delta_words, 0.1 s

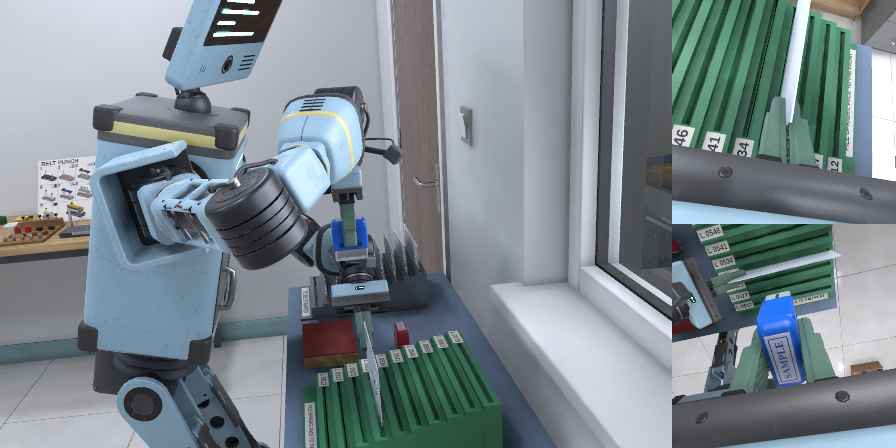R -4 311 1012, 1 100 1, 6 1 -100, 26. L 12 557 1105, 5 67 -74, -100 0 -7, 0. Base. Camera 681, -2 27 96, 100 8 0

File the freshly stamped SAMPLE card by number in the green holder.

R right 0 close 26 L right 1 down 10 away 1 tipaway 0 close 1
